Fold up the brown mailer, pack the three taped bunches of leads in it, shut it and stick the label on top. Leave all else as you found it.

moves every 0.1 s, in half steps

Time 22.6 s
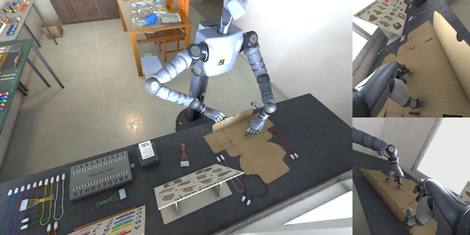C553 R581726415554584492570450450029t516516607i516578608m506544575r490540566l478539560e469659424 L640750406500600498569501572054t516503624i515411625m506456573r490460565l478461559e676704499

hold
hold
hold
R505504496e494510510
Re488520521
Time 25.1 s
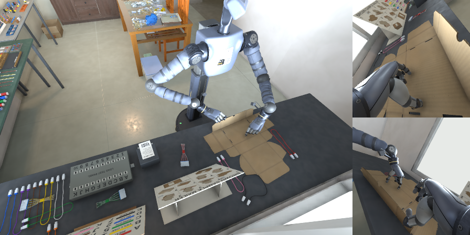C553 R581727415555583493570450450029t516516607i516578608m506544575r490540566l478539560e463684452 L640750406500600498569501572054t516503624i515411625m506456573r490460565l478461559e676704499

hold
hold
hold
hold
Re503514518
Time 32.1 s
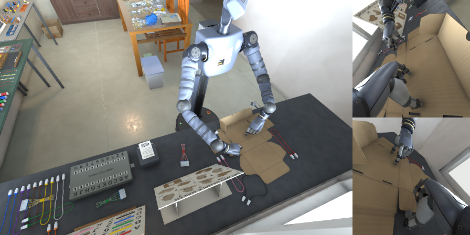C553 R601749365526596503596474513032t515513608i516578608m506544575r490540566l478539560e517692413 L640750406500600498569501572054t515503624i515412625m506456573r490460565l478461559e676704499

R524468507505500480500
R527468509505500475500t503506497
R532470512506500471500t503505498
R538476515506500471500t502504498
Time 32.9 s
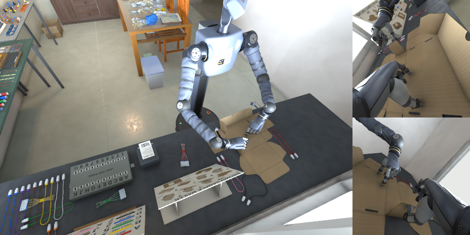C553 R612736370554584507583445512024t518522605i516578608m506544575r490540566l478539560e516697418 L640750406501600498569501572054t515502624i514411625m506456573r490460565l478461559e676704499

R559532518500502516500t499492502e521496492
R552516510498504527500t499495501 L507552509
R543516506496504535500t499496501
R541520505496504535500
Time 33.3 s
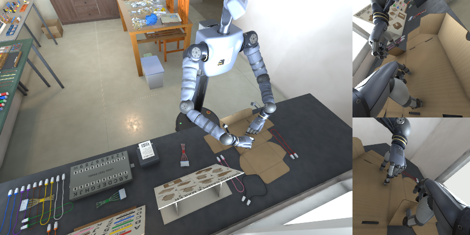C553 R621740374536593505592463510031t517515607i516578608m506544575r490540566l478539560e521694414 L641750406500600498569501572054t515502624i515411625m506456573r490460565l478461559e676704499

R543528509497504528500t499498500
R545536510499502522500
R540546512t499500500
R533548508500500504500t499501499
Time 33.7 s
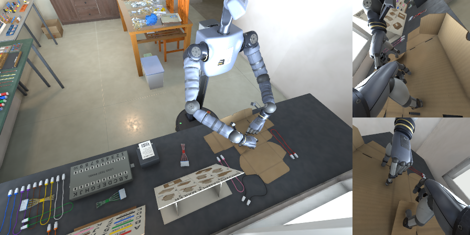C553 R629747377524597503597476510031t515514607i516578608m506544575r490540566l478539560e530692412 L640750406500600498569501572054t516503624i515411625m506456573r490460565l478461559e676704499

R519536504
R510516499 L506552510
hold
Rt501500500
hold
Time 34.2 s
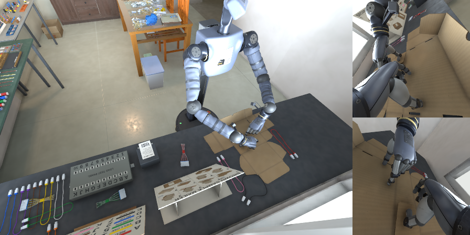C553 R630750378524597503597476510030t516516607i516578608m506544575r490540566l478539560e533693413 L640750406500600498569501572054t516503624i515411625m506456573r490460565l478461559e676704499

hold
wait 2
R501510494
Rt501501499
hold
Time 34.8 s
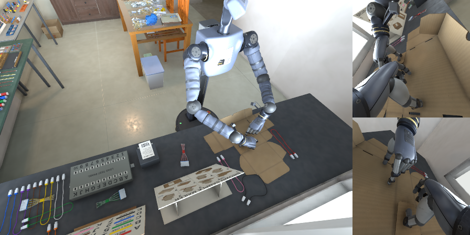C553 R630750377524597503597476510029t516516607i516578608m506544575r490540566l478539560e532694414 L640750406500600498569501572054t516503624i515411625m506456573r490460565l478461559e676704499

hold
hold
R483470490500500507500t500499500
R462434489499500513500
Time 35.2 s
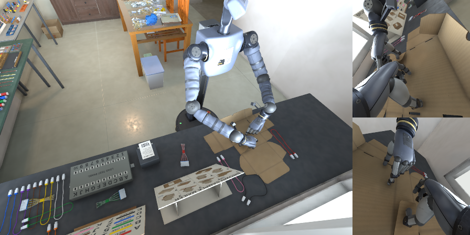C553 R627745377521598502597479510029t516517607i516578608m506544575r490540566l478539560e531692413 L641750406500600498569501572054t516503624i515411625m506456573r490460565l478461559e676704499

R456418500500500512500e435452469
R454426515501498505500
R437452509502496501500
R416482497503494499500
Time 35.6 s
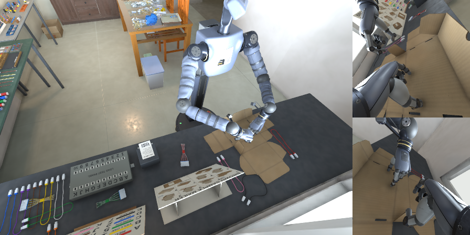C553 R614731380517598502598482511029t516516607i516578608m506544575r490540566l478539560e515685409 L640750406500600498569501572054t516503624i515411625m506456573r490460565l478461559e676704499

R402502489504492498500
R400508485502490497500
R400510485502492497500
R401512486503492499500
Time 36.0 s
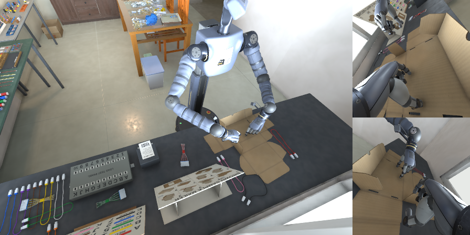C553 R592732378520598503596480517029t516516607i516578608m506544575r490540566l478539560e498683413 L640750406500600498569501572054t515503624i515411625m506456573r490460565l478461559e676704499

R402520489503490499500
R406530491502490497500e445488526
R409546493502490497500
R419558496504490498500
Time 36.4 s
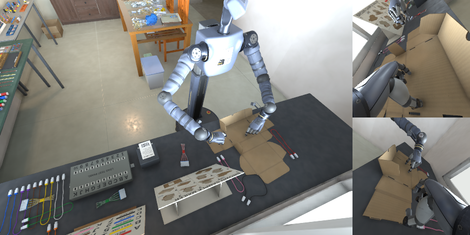C553 R572738378522597505594477524029t516516607i516578608m506544575r490540566l478539560e486681419 L640750406500600498569501572054t515503624i515411625m506456573r490460565l478461559e676704499

R447576499504494498500
R476586498503496499500
R497574498
R502546497
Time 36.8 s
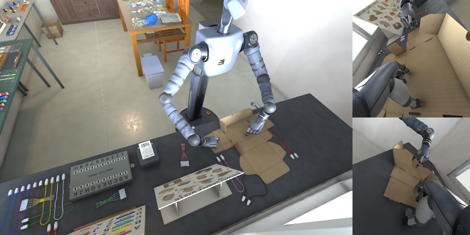C553 R566753379523597507593475526029t516517607i516578608m506544575r490540566l478539560e487687422 L640750406500600498569501572054t516503624i515411625m506456573r490460565l478461559e676704499

R503522495
Rt499499500
hold
L507552509
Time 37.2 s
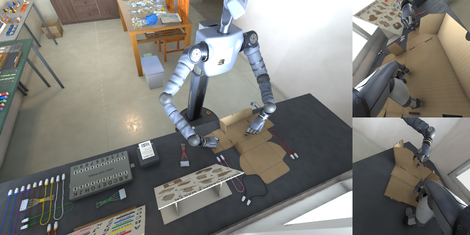C553 R566753379523597507594476526028t516518606i516578608m506544575r490540566l478539560e488687423 L640750406500600498569501572054t515502624i515411625m506456573r490460565l478461559e676704499

R505514496t500498501
R514514499t500497501
R523514504t499497501
R530514508
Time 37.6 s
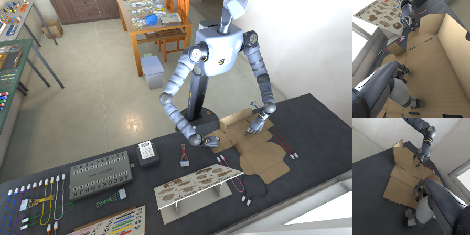C553 R568753379522597506594477526031t515515607i516578608m506544575r490540566l478539560e488687422 L640750406500600498569501572054t515502624i515411625m506456573r490460565l478461559e676704499

R530514508
R520516505
R512516503
Rt501501500
R511514502t502502500
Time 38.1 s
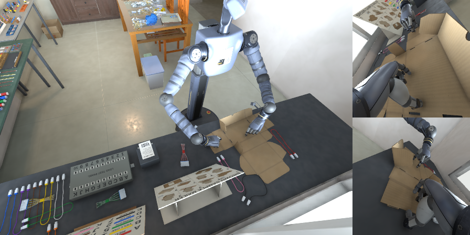C553 R570753380522597506594477526032t514514608i516578608m506544575r490540566l478539560e489688422 L640750406500600498569501572054t515503624i515411625m506456573r490460565l478461559e676704499

R511510502t502502499
R513504501t502503499e499498497
R513496501
R515488502502500497500t503503499
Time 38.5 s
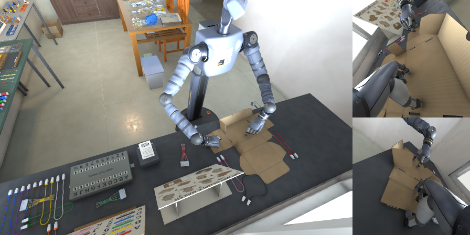C553 R570752380522597506594477526032t515514608i516578608m506544575r490540566l478539560e488687422 L640750406500600498569501572054t516503624i515412625m506456573r490460565l478461559e676704499

R515476502503500490500
R517470503506500482500t503504498
R520466505510500476500t503505498
R524464507512500472500
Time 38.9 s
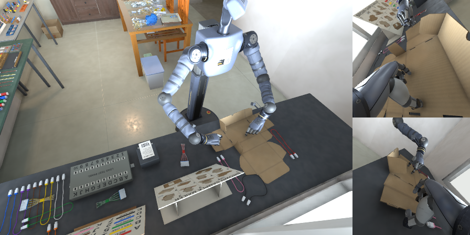C553 R571744381535593509590464525031t516515607i516578608m506544575r490540566l478539560e486687423 L640750406500600498569501572054t516503624i515412625m506456573r490460565l478461559e676704499

R531468511510500471500t502505498
R538472515510500471500
R543482518512500472500
R546496520510498476500
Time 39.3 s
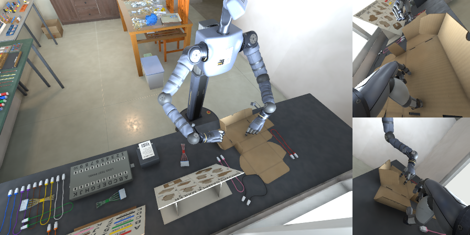C553 R576736383552584514581446523025t517521605i516578608m506544575r490540566l478539560e486689426 L640750406500600498569501572054t515503624i515411625m506456573r490460565l478461559e676704499

R547514518506498485500t501499500
R544530516504496498500t501496501e523516500
R529546510499496513500t500492502
R515540497495496525500t500494502
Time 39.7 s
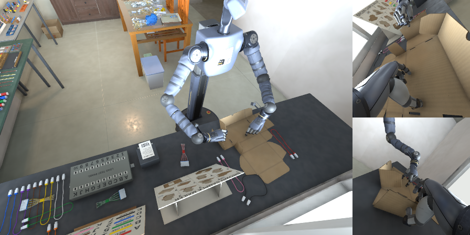C553 R582740387550585515581447525028t517518606i516578608m506544575r490540564l478539560e490692426 L641750406500600498569501572054t516503624i515411625m506456573r490460565l478461559e676704499

R504534493492498530500t499496501 L506552510
R505530496493498531500t499498501
R519506504498498524500t499500500r500499505
R535462504498500515500
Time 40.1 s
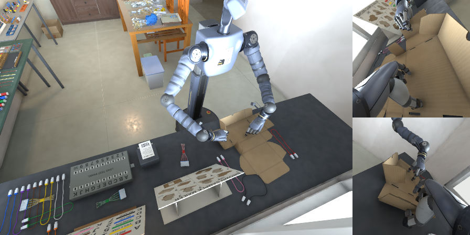C553 R584742387533594511589465528031t517515607i516578608m506544575r490540566l478539560e490689422 L640750406500600498569501572054t516503624i515411625m506456573r490460565l478461559e676704499

R538446511495500516500
R545448515495500520500t499501499
R556456519494500526500t499502499
R564464521491500532500e543468454
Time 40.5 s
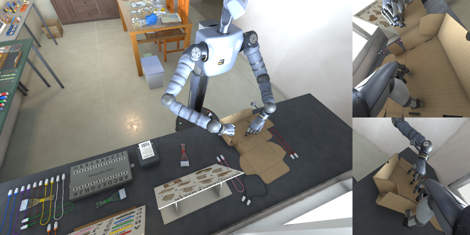C553 R592731392517598506594482530031t516514607i516578608m506544575r490540566l478539560e492682416 L640750406500600498569501572054t515503624i515411625m506456573r490460565l478461559e676704499

R570470523490500533500t499503499
R568466519492500530500
R553440508496500519500t499503499r499500500
R534416497
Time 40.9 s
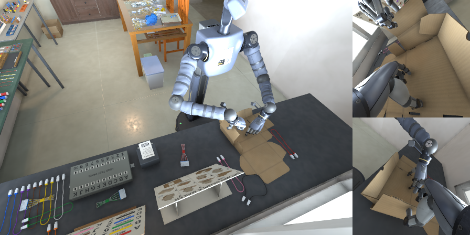C553 R602720395500600500595500531029t515517607i516578608m506544575r490540566l478539560e505677407 L640750406500600498569501572054t516503624i515411625m506456573r490460565l478461559e676704499

R517440494
R507482495502500501500
Rt501499500
Rr501500500
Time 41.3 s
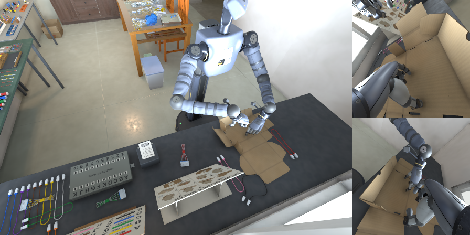C553 R604714396500600500595500530028t515517606i516578608m506544575r490540566l478539560e506674405 L640750406500600498569501572054t515503624i515411625m506456573r490460565l478461559e676704499

R507512495502502501500t500495503i499503504 L507552511
R523544509502514501500t500492511i499511516
R540580523502524501500t499487517i499510517
R546600529500526500500t499489513
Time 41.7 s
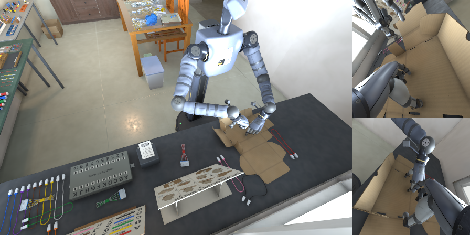C553 R608725400500600501598500519046t515506621i515590624m506544575r490540566l478539560e508678407 L641750406500600498569501572054t515503624i515411625m506456573r490460565l478461559e676704499

R540606523500522500500t500494506i500503503
R526612511500514500500t501499501
R513610501500508500500t500499501e513538521
R506586497
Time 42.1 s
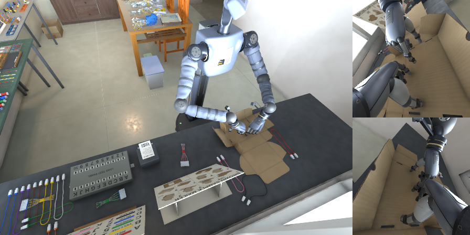C553 R613746403499600501599501510050t515502624i515592626m506544575r490540566l478539560e512688411 L641750406500600498569501572054t515502624i515411625m506456573r490460565l478461559e676704499

R502558497
R502542497
R500540493 L506550510m500500501l501500500
R497542494t500506500i500496500m500500498r500500499l501500498 L507538509t500497501i501498501
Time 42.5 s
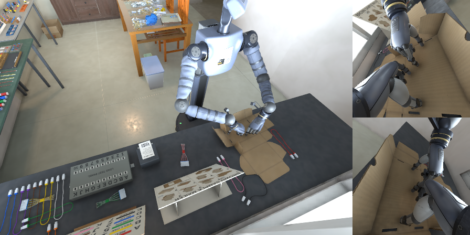C553 R614750403501600500600499510053t516499624i515589626m506544575r490540566l478539560e514690413 L641750407501600498569500572053t514501624i514409625m506456573r490460565l479461559e676704499

Rt500509501i501495501m500500497r500500497 L506524506t501499501i501497501r500500501l501500501
R494544494t499509501i500497501m500500497l501500497 L505510503t501501500i501497500m500500501l500500501
Rt499508501i500499500m500500497r500500497 L504492505t501498500i502504498
Rt498508501i499501500m500500497l500501498 L505456512501498505500t501495496i501511488
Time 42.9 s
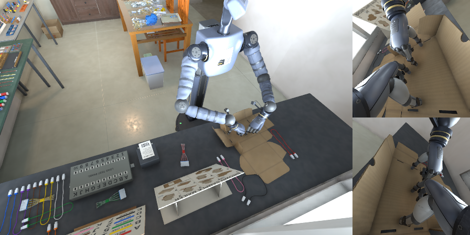C553 R614750403502600500599498510054t517497624i516588626m506544571r491540563l479539557e513690413 L641748409500600500569500572050t515498625i515410624m506456574r490460566l479461560e677704500

Rr499501498 L509422519499492509500t500490489i501514483
Rt498507501i499502500r499501500 L517420542498484515500t501488483
Rm500500501l500500501 L520436565495478520500t501493487i501503493
Rt498506501m500500502r500500501 L520458569491474523500t500496492
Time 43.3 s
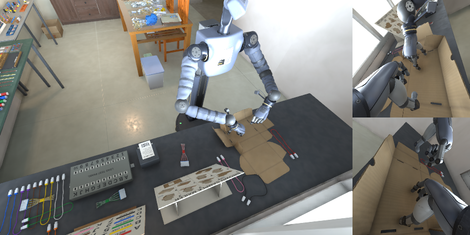C553 R614750403502600500599498510054t517497624i516588625m506544570r490541562l479540556e513690413 L643732420489599495559510580031t516485609i516422608m506456574r490460566l479461560e684702511

Rr500500501 L515478565488472521500t500495500i501505499m500500499r500500499l500500499
Ri499503500m500500502r500500501 L512494558484470519500t500499499i500499500m501500500r500500501l501500500
Rr500500501l500500501 L510502554483470518500i500499500m501500500r500500501
Ri499502500 L509506552482472519500m500500501r500500501e482502614
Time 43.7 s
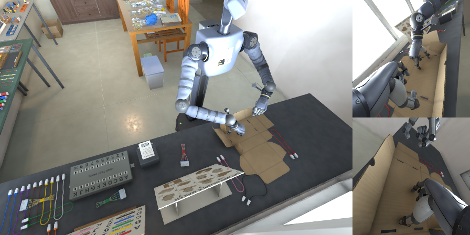C553 R614750403501600500599499510054t517497624i516588625m506544572r490541563l478540557e513690413 L645729433479596480538527588029t516484607i516422607m507456574r490460566l479461560e686703535

L507506551483472518500m499500500
L507508551481470517500
R490542497t498507501m500500499 L506508550481472517500
L506510550481472517500
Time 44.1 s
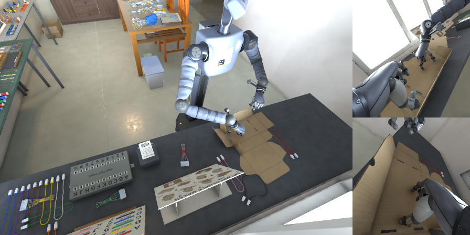C553 R614750403501600500599499510054t516497624i516588625m506544572r490541564l478540558e514690413 L646729444473588461515544589029t516484607i516422607m506456574r490460566l479461560e679701559

Rl501500499 L506510545484474516500
L504508528489482510500
hold
hold
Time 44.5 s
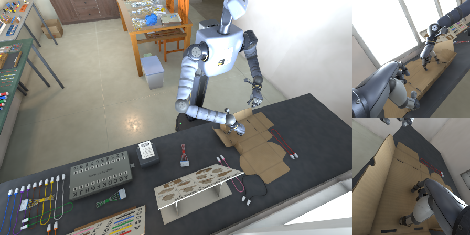C553 R614750403501600500599499510054t516497624i516588625m506544571r490541564l479540557e514690413 L646729450473583452503551586030t516484607i516422607m506456574r490460566l479461560e671699571

hold
hold
L503504495
Rr500500499 L504504493
L506506490
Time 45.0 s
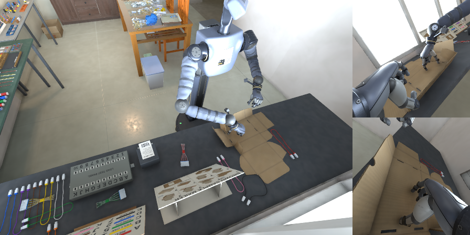C553 R614750403501600500599499510054t516497624i516588625m506544571r490541563l479540557e513690413 L646730449473584452503550586030t516484607i516422607m506456574r490460566l479461560e671699571

hold
L502506492
hold
hold
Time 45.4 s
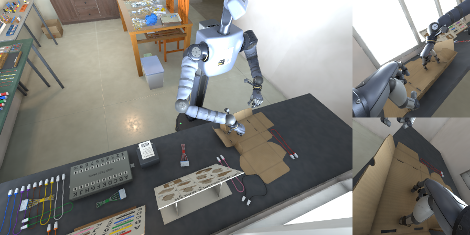C553 R614750403501600500599499510054t516497624i516588625m506544571r490541563l479540557e513690413 L646730449473584452503550586030t516484607i516422607m506456574r490460566l479461560e672699570

L505548491
L510586487502500501500
L521572475503502502500
L530528460504506500500
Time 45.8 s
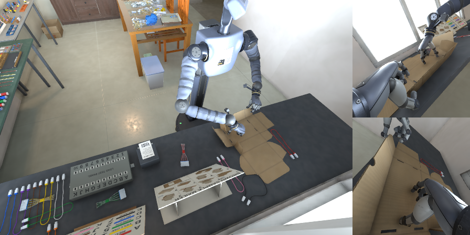C553 R614750403501600500599499510054t516497624i516588625m506544571r490541563l479540557e514690413 L649742446472584453504550587030t516484607i516422607m506456574r490460566l479461560e676699566

L532500449508512498500e559484439
L527490446513518498500e562478430
L519490448517524498500e560476422
L510496450520530498500e545486420
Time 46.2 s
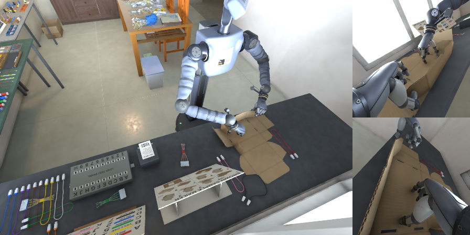C553 R614750403501600500599499510054t516497624i516588625m506544571r490541563l479540557e514690413 L653741437467588466518541590030t517484607i516422607m506456574r490460566l479461560e689695552

L502498453521532496500e527498418
L492500454519532495500t499499499
L481500454517534494500
L469498454515536495500
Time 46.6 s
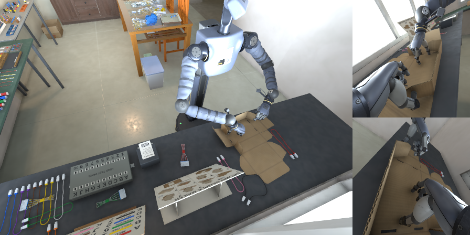C553 R614750403501600500599499510054t516497624i516588625m506544571r490541563l479540557e513690413 L650740429465593486541528587029t516484607i516422607m506456574r490460566l479461560e692696535

L456492460508536498500t499500500
L444490472503536499500t499500500
L437496489500534500500
L436500499500532500500
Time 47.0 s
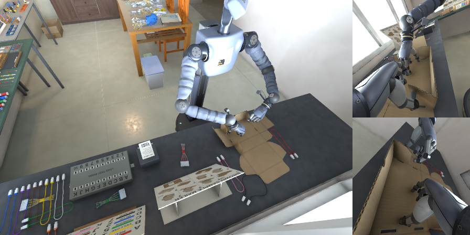C553 R614750403501600500599499510054t516497624i516588625m506544571r490541563l479540557e513690413 L638738426464593497562526574030t515484607i516422607m506456574r490460566l479461560e690698520

L437508512502530501500
L442512519502530501500
L451518525502526501500
L461520523500522500500t501500500
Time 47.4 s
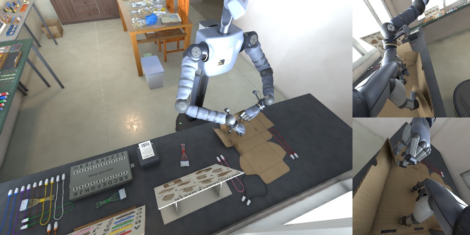C553 R614750403501600500599499510054t516497624i516588625m506544571r490541563l479540557e514690413 L626740432464593505576526560030t515484607i516422607m506456574r490460566l479461560e687701516

L477516512
L497504501
L524480491492492493500t501500500
L548456482483486485500
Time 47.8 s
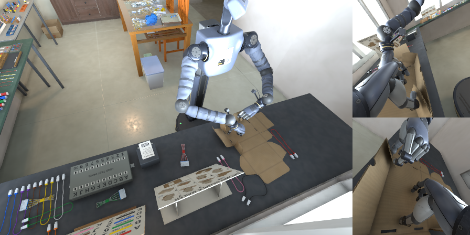C553 R614750403501600500599499510054t516497624i516588625m506544571r490541563l479540557e514690413 L627738432468595500577526558030t516484607i516422607m506456574r490460566l479461560e687700517

L564444466485486489500
L573446450495488497500
L583464442500490500500
L590484441502490501500
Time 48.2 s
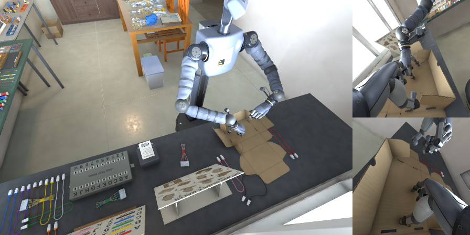C553 R614750403501600500599499510054t516497624i516588625m506544571r490541563l479540557e514690413 L643728423472596493573526564030t516484607i516422607m506456574r490460566l479461560e692695516

L597504445502492501500
L599518449500492500500
L598524451501492498500
L597530453499492497500
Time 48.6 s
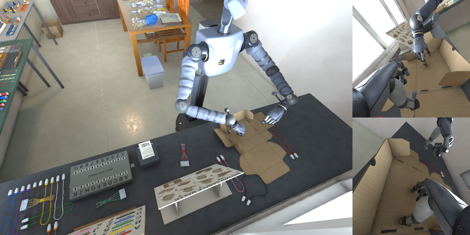C553 R614750403501600500599499510054t516497624i516588625m506544571r490541563l479540557e513690413 L663731413472596492569526568030t516484607i516422607m506456574r490460566l479461560e693692510

L586544456493494491500
L572566464489496484500
L544586472489498484500
L520598482493498489500
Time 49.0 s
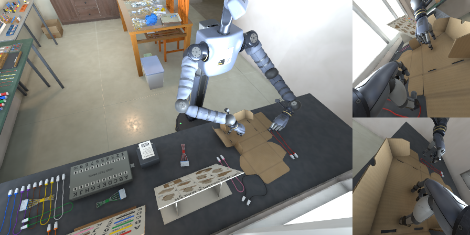C553 R614750403501600500599499510054t516497624i516588625m506544571r490541563l479540557e513690413 L676745407481597484569525568030t516484607i516422607m506456574r490460566l479461560e689694504

L504582489497500494500e479518488
L501552491
L501524494
hold
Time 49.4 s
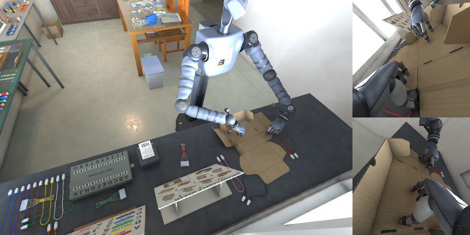C553 R614750403501600500599499510054t516497624i516588625m506544571r490541563l479540557e514690413 L676753406483597483570524567029t516483607i516422607m506456574r490460566l479461560e686696502

hold
L500510496t500501500
L499510495
L494510487
L487510479
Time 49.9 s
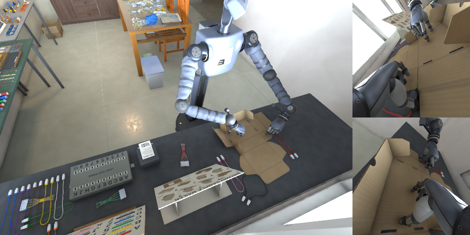C553 R614750403501600500599499510054t516497624i516588625m506544571r490541563l479540557e514690413 L676753406483597483570524567029t516484607i516422607m506456574r490460566l479461560e686696502

L483510474
L482510475
L481512477t499499500
R490542497t499508501i500501501m500500499 L483512481
